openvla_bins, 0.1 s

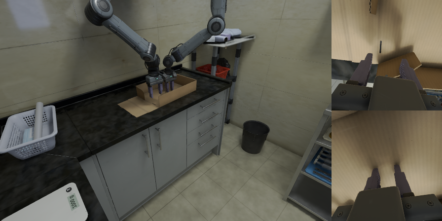R 29 -154 1278, 6 86 51, 80 -34 49, 33. L -62 -105 1094, 6 86 51, 80 -35 49, 60. Base. Camera 1338, -6 -86 -51

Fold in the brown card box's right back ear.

128 128 128 128 128 128 89 128 128 128 128 128 128 163 128 128 128
